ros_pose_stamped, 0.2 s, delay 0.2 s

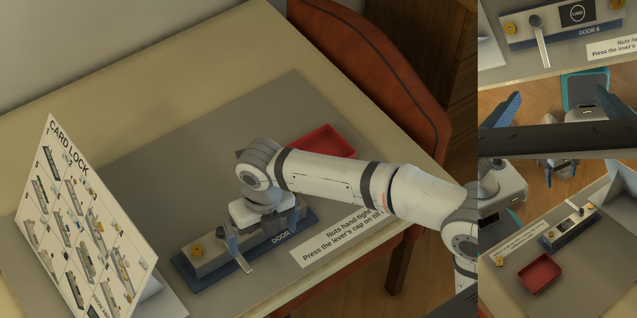R 424 231 1000, 0 0 -100, 0 -100 0, 110. Camera -289 591 2261, 56 -25 -79, -45 -89 -3
pose: {position: {x: 0.4236, y: 0.2307, z: 1.0000}, orientation: {x: 1.000, y: 0.000, z: 0.000, w: 0.000}}
gripper: {position: 0.1100}

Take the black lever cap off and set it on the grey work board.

pose: {position: {x: 0.4305, y: 0.2324, z: 0.9988}, orientation: {x: 1.000, y: 0.004, z: 0.000, w: 0.000}}
gripper: {position: 0.0700}
